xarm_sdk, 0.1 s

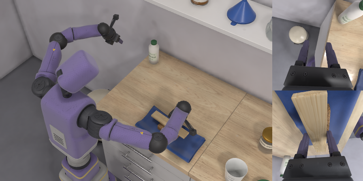R 346 -328 74, 2 26 -97, -100 7 0, 39. L 543 168 209, 57 6 -82, 10 -99 0, 37. Camera -480 -806 1438, 50 42 -76, 61 -79 -3
right.set_servo_cartesian([345.7, -327.6, 74.3, -179.9, 15.0, -94.2])
right.set_gripper_position(488)
left.set_servo_cartesian([543.4, 168.0, 209.1, -179.7, -34.8, 5.7])
left.set_gripper_position(466)

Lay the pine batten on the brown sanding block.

right.set_servo_cartesian([345.4, -328.1, 61.3, -179.9, 15.1, -94.2])
right.set_gripper_position(364)
left.set_servo_cartesian([543.4, 167.9, 209.2, -179.7, -34.8, 5.7])
